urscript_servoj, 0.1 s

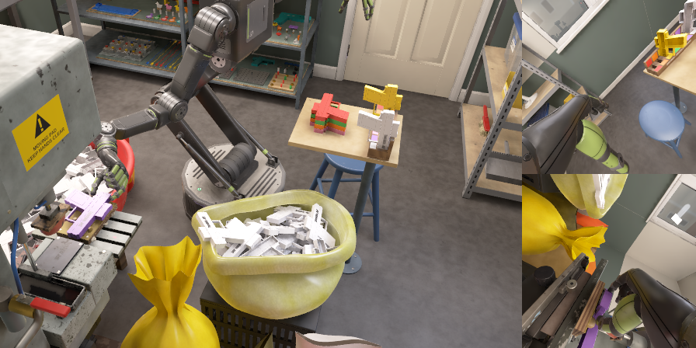R joints -14 27 101 72 80 -61 -153, 62 -833 41, 18 -96 -23, 98 19 0, 29, tips 15 16 124, 15 78 125, 6 43 74, -10 40 66, -22 39 60. L joints 90 89 -60 131 85 -85 42, 364 339 262, 0 0 -100, -100 0 0, 96, tips 15 12 123, 21 -106 124, 4 -106 125, -13 -107 122, -28 -104 102. Torso joints 332. Base. Camera 899 -1493 975, -34 68 -65, 88 48 4
servoj([-0.2409, 0.4779, 1.7673, 1.2519, 1.3883, -1.0605, -2.6662]) # right
rq_move(178) # right
set_thumb([0.015, 0.016, 0.124]) # right
set_index([0.015, 0.078, 0.125]) # right
set_middle([0.006, 0.043, 0.074]) # right
set_ring([-0.010, 0.040, 0.066]) # right
set_little([-0.022, 0.039, 0.060]) # right
servoj([1.5724, 1.5549, -1.0458, 2.2934, 1.4850, -1.4890, 0.7400]) # left
rq_move(0) # left
set_thumb([0.015, 0.012, 0.123]) # left
set_index([0.021, -0.106, 0.124]) # left
set_middle([0.004, -0.106, 0.125]) # left
set_ring([-0.013, -0.107, 0.122]) # left
set_little([-0.028, -0.104, 0.102]) # left
set_torso([0.332])
set_base([0.000, 0.000, 0.0000])

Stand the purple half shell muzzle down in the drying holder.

rq_move(226) # right
set_thumb([0.015, 0.022, 0.124]) # right
set_index([0.015, 0.072, 0.125]) # right
set_middle([0.005, 0.043, 0.074]) # right
set_little([-0.021, 0.039, 0.060]) # right
set_base([0.000, 0.000, -0.0001])
